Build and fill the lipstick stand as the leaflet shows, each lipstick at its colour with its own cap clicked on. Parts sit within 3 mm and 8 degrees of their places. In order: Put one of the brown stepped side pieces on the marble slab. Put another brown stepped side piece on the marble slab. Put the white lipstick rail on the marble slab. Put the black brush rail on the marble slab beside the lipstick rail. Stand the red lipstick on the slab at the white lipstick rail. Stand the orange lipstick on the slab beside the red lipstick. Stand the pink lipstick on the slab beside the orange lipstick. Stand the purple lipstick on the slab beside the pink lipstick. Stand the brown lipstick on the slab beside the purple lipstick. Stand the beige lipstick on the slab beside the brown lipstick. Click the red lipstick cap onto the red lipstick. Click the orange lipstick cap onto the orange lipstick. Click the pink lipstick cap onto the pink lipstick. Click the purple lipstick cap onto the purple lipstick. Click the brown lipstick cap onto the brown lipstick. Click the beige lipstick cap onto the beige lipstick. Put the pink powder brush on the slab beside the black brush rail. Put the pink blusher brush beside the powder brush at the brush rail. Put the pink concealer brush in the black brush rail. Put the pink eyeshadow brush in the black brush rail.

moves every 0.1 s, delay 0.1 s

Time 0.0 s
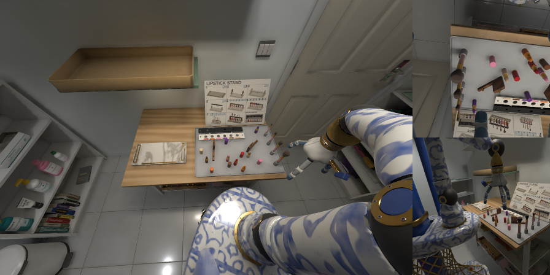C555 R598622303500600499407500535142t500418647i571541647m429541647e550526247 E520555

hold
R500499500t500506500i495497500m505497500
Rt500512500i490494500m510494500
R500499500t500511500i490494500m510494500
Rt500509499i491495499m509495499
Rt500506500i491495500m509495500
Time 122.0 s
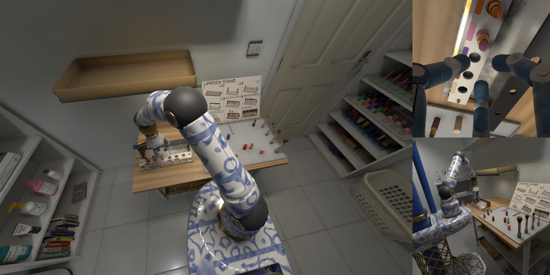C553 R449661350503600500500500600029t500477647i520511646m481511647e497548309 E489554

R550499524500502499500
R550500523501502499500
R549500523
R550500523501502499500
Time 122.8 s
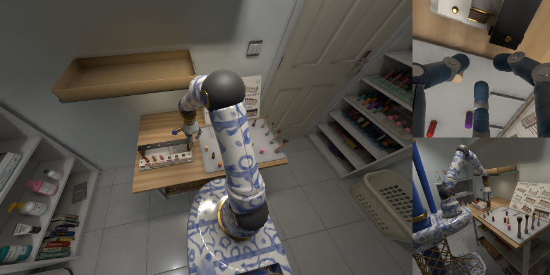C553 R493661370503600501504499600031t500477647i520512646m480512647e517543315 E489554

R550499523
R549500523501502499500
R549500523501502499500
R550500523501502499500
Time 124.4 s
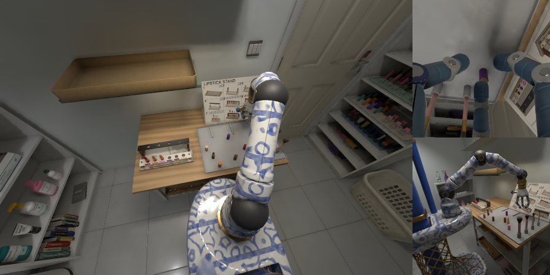C553 R582661410504600504515495599031t500477647i520512646m480512647e555564336 E489554

R541506518501501499500
R530511513501501499500
R518514508
R508511504
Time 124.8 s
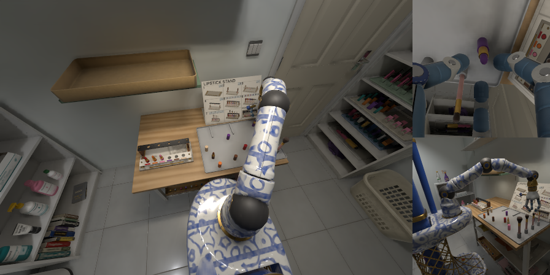C553 R593666415504600504516495599031t500477647i520512646m480512647e562576340 E489554

R502507502
hold
hold
hold
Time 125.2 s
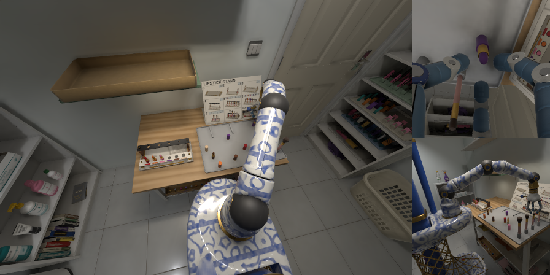C553 R593667416505600505516494599031t500477647i520512646m480512647e563577341 E489554

R499502502
R499505503
R500510502
R500514501t500503500i498499500m503498500
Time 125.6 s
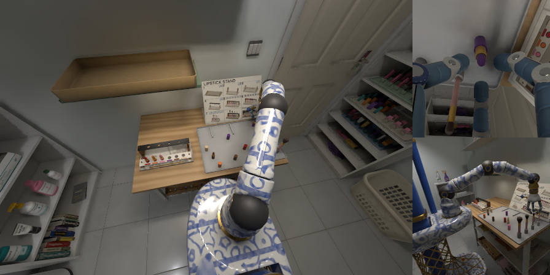C553 R593669416505600505516495599031t500477647i520512646m480512647e563579342 E489554

R500516500t500505500i496498500m505497500
R500516500t500505500
R500512500t500505500i496498500m505497500
R500507500t500505500i496498500m505497500
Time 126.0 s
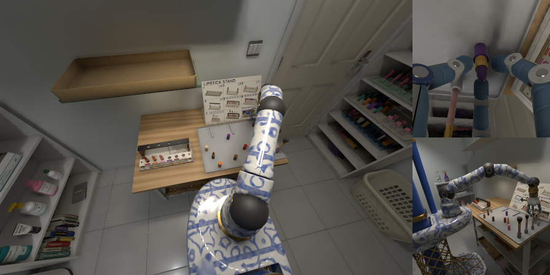C553 R593675416505600505516495599021t500482647i517510647m485509647e563582343 E489554

R500503500t500505500i496498500m505497500
Rt500505500i496498500m505497500
Rt500505500i496497500m505497500
Rt500502499i498499499m503498498
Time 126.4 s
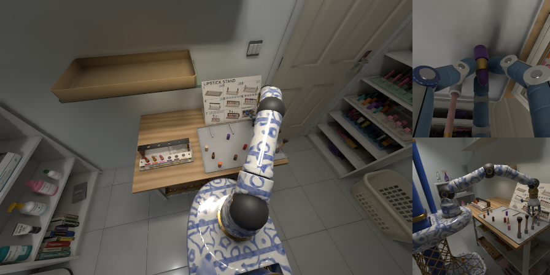C553 R593676417505600505516494599012t500487647i514508647m489507648e563583343 E489554

Rt500505497i494496496m507496495
Rt500508495i490494494m511494493
Rt500509495i489493494m512493493
Ri489494494
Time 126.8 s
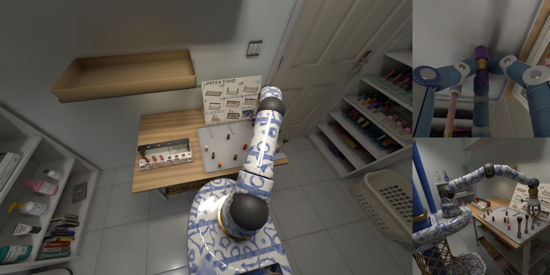C553 R593676416505600505516494599010t500488646i513507646m490506647e563583343 E489554

R500498500t500507497i491495495m510494495
R499491500t500506497i492495496m509495495
R498482499
R493472496
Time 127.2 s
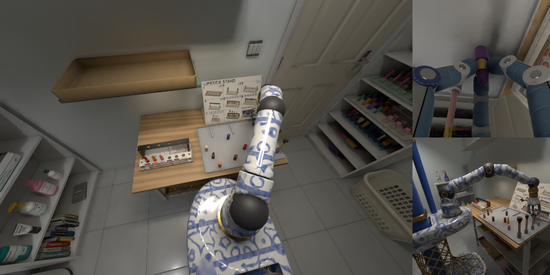C553 R593673416505600505516494599010t500487646i513507646m490506647e563580342 E489554

R486464493
R475463488
R466468483t500507496i490495495m510495494
R459475479t500508496i489494494m511494494
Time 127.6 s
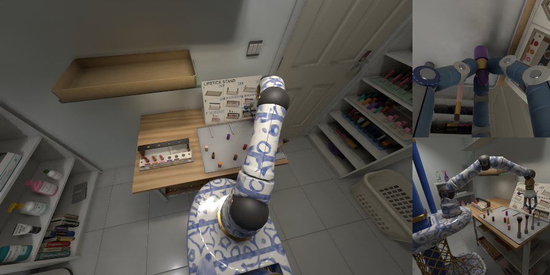C553 R583658412505600506516494599010t500487646i513507646m490506646e556565336 E489554

R455483478t500509495i488494493m512493493
R453489477
R452493477t500509496
R453496476
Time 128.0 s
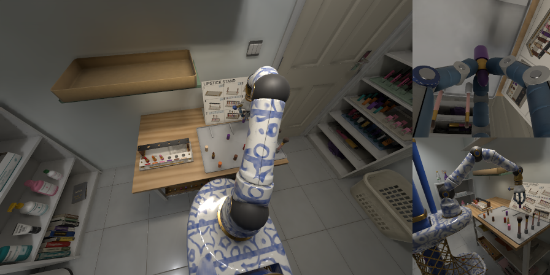C553 R563652402505600506516493598010t500488646i513507646m490506646e546552328 E489554

R452499476
R452500477
R452500477e484486484
R453499476
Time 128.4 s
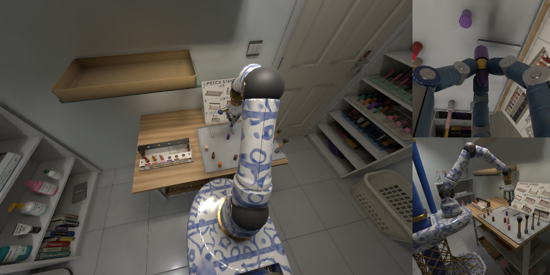C553 R542652392505600506516493598010t500487646i512507646m490505646e537545320 E489554

R453499476t500508496i491494495m511495494
R452500477t500509496i489494495m512494494
R452500477500500501500t500508496i491494495m511495494
R452500476t500507497i491495496m509496495
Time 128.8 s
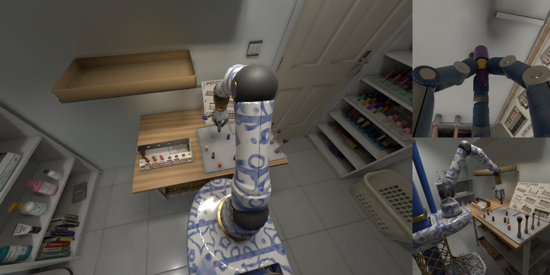C553 R521652382505600506516493598010t500488646i513507646m490506647e529540314 E489554

R453500476t500506497i492495496
R453500476
R453500476
R453499477
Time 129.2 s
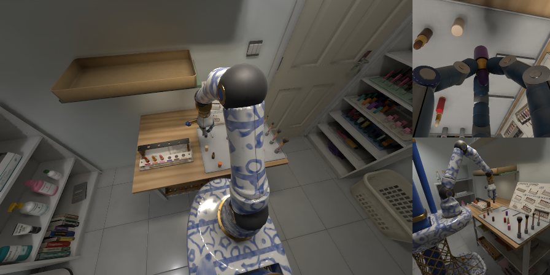C553 R501652372505600506516493598010t500487646i513507646m490506646e521539309 E489554

R453499477
R453500476
R453500476
R452501476
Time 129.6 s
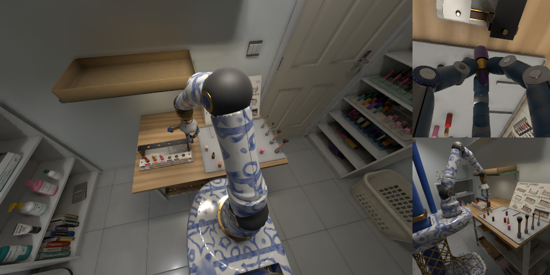C553 R478652361505600506516493598010t500487646i513507646m490506646e513539305 E489554

R453503477
R453507477
R456513478t500507497i491495495
R463521481
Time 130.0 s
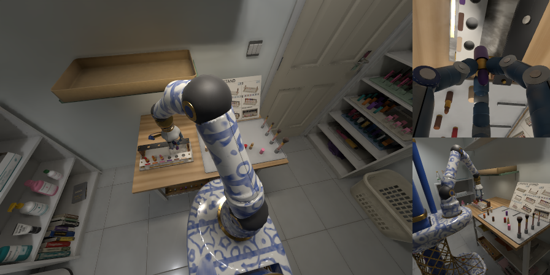C553 R458657351506600506516493598010t500487646i513507646m490506646e503542304 E489554

R472527486
R484526492t500508496i489494494m511494494
R493521497t500509495i488493493m512493493
R499513499
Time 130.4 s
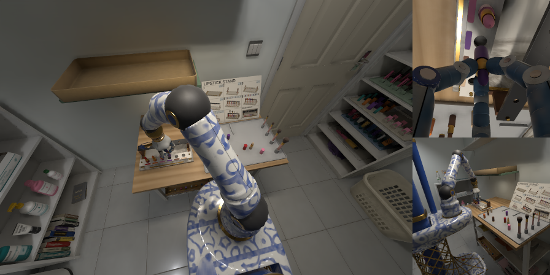C553 R452667348506600506516493598010t500488646i513507646m490506646e495548307 E489554

R501506500t500506497i492496496m508496496
R501502500500500501500
hold
hold
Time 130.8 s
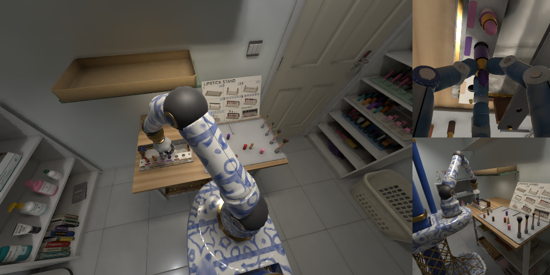C553 R452668348505600506516493598010t500487646i513508646m489506647e494549307 E489554

R500499500
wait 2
R500500500500500501500
R500501501499500503500
R501501501499500504500
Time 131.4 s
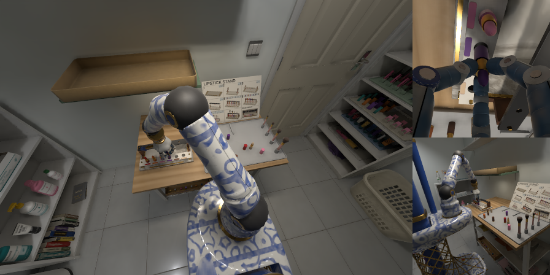C553 R452668348503600506516494598010t500487646i513508646m489506647e495549308 E489554

R501501501499500504500
R500501500499500503500
R500503500
R500505500
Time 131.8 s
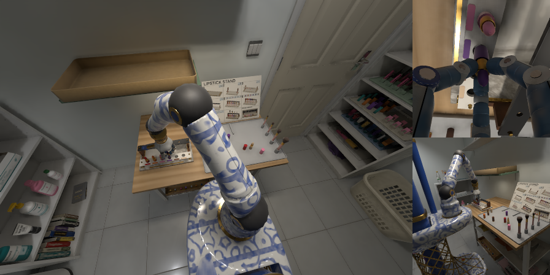C553 R452669348499600505517496599010t500487646i513508646m489506647e497548309 E489554

R500505500
R500505500
R500505500
R500505500
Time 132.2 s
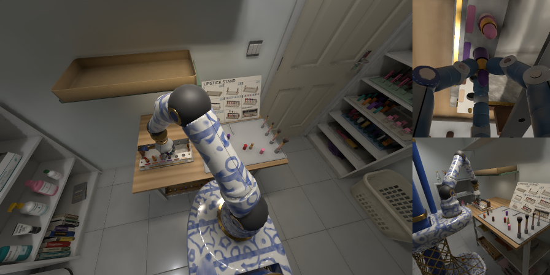C553 R452672348499600505517496599010t500487646i513508646m489506647e496550310 E489554

R500504500
R500504500
R500505500
R500504500
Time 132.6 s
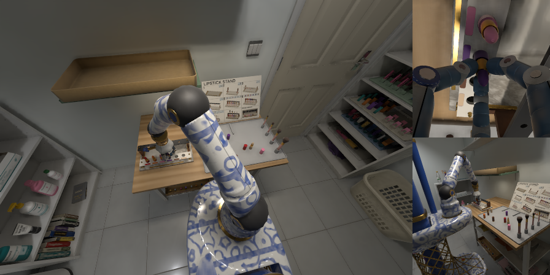C553 R452674348499600505517496599010t500488646i513508646m490506646e495551311 E489554

R500500500i491495495m509496495
Rt500507497i490494495m510496495
hold
hold
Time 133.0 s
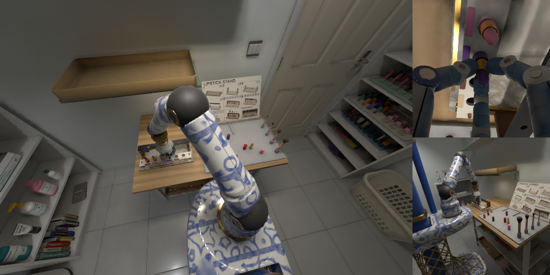C553 R452674348499600505517496599010t500488646i513507646m490506646e495551311 E489554

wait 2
Rt500506497i491495495m509496495
R501500500t500503499i496498498m504498498
Rt500499500i501500500m499500500
Rm499501500
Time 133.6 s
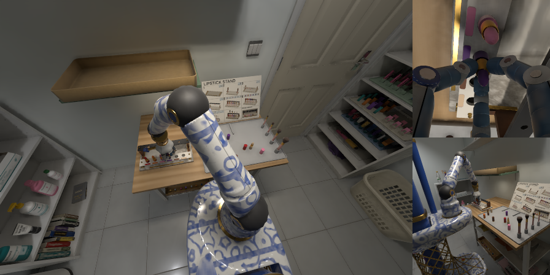C553 R452673348499600505517496599013t500486646i514508646m488507647e495550311 E489554

Rt500498500i501501500m499501500
Rt500498500i502501500m498501500
Rt500496500i503502500m497502500
Rt500497500
Rt500497500i501501500m497502500
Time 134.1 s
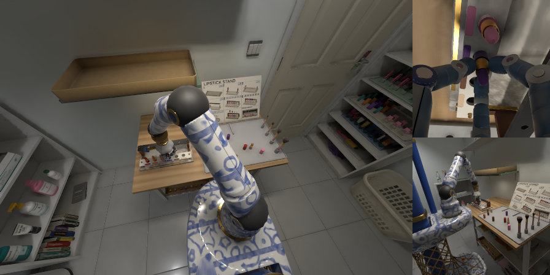C553 R452674348499600505517496599018t500483646i516509646m487508647e495551311 E489554

Ri499500500
Ri499500500m498501500
R500494500t500498500i501501500m497501500
R500486500t500498500
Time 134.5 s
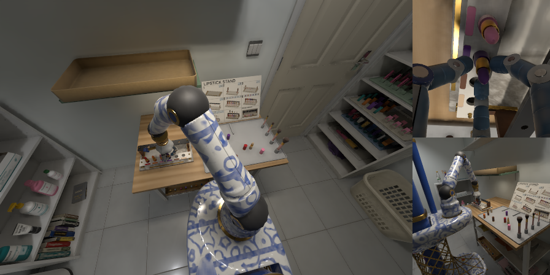C553 R452673348499600505517496599022t500481646i516510646m484510647e496550310 E489554

R506479500t500498500m498501500
R514475500i501500500
R529480501t500497500i503501500m497502500
R544491503499500499500
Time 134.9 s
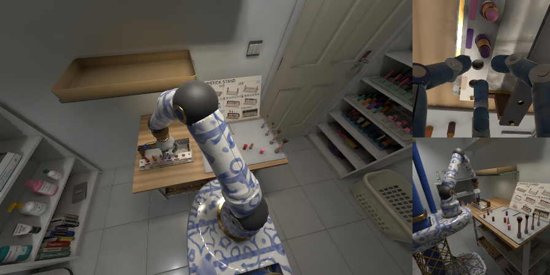C553 R459664349498600505517496599027t500479646i518511646m481511647e503544307 E489554

R553499504498500499500m498501500
R555500504
R555500504499500499500
R555500503499500499500
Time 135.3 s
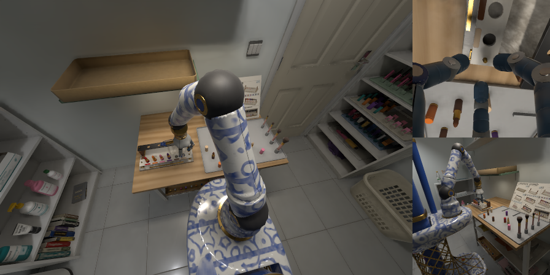C553 R485663350499600503517497599031t500477646i520512646m480512647e514538306 E489554

R555500503498500499500
R555500504
R552500504499500498500
R548501503499500498500
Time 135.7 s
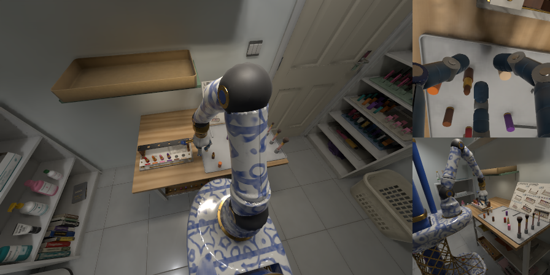C553 R508663351499600501516499599031t500477646i520512646m480512647e525536305 E489554

R537505502
R525510502499500499500
R514510501
R505507500
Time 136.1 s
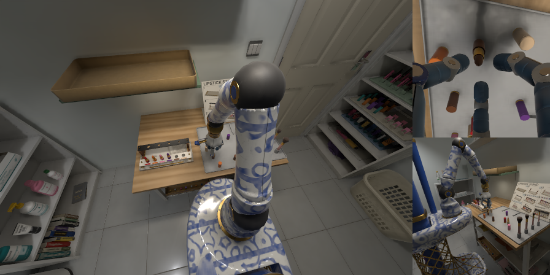C554 R517667351500600500516500599031t500477646i520512646m480512647e529536307 E489554

hold
hold
R500500500
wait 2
R500505500
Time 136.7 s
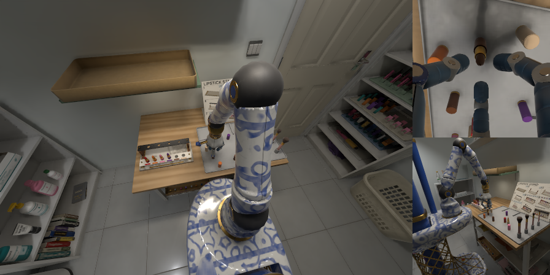C553 R517667351500600500516500599031t500477646i520512646m480512647e529537308 E489554

R500513499t500501500i499500500m501500500
R500518499t500505500i496498500m504498500
R500519500
R500515500t500505500i496498500m504497500
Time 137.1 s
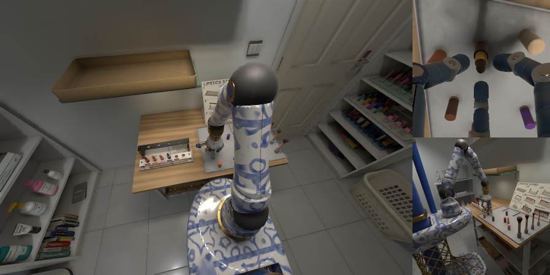C553 R517674351500600500516500599025t500480646i518510646m482510647e527540313 E489554

R500510500t500505500i496498500m504497500
R500505500t500505500i496498500m504497500
Rt500505500i496498500m505498500
Rt500505500i496497500m505498500
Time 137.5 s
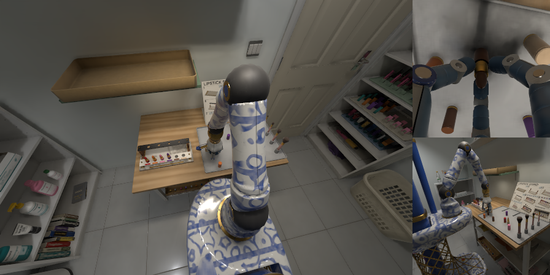C553 R517677351500600500516500599014t500486647i514508647m486507647e527542316 E489554

Rt500505500i496497500m505498500
Rt500502499i497498498m504498498
Rt500505497i492496495m508495495
Rt500509495i487493492m512492492
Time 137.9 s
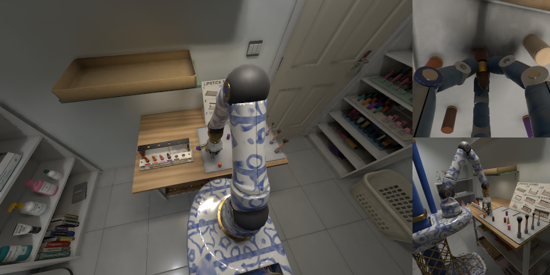C553 R517677351500600500516500599012t500487647i513508647m488507647e527542316 E489554

Rt500509495
hold
R500494500m511494493
R499485500
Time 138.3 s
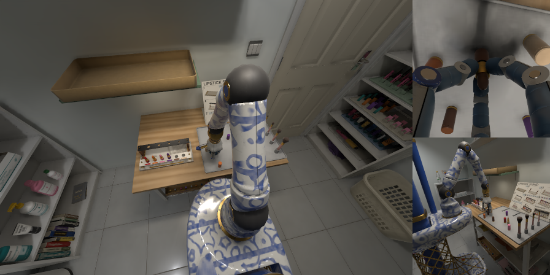C553 R517677351500600500516500599010t500488646i512507646m489506646e527541315 E489554

R490476499
R477471499
R462475498
R452483498
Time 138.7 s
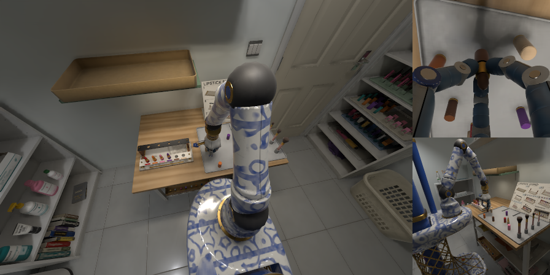C553 R508666351501600500516500599010t500488646i512507646m489506646e524537307 E489554

R446491499
R445497498
R445500498
R445500498
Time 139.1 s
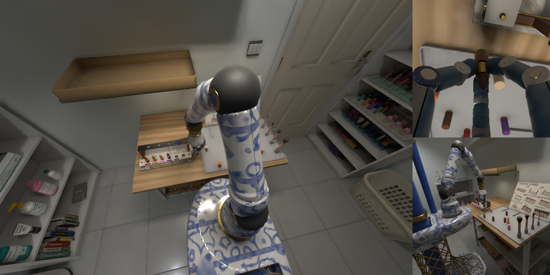C553 R487663350501600500516500599010t500488646i512507646m489506646e514539307 E489554

R448501498
R453502498
R465507499
R479513499
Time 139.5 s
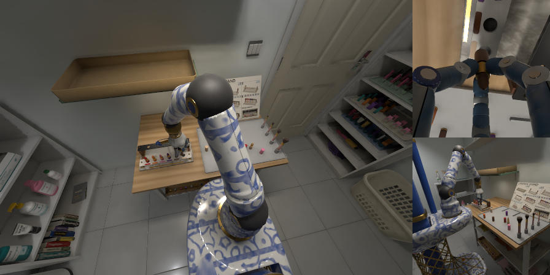C553 R465665350502600500516500599010t500488646i512507646m489506646e504544309 E489554

R491512500
R497507500
R500503500
hold
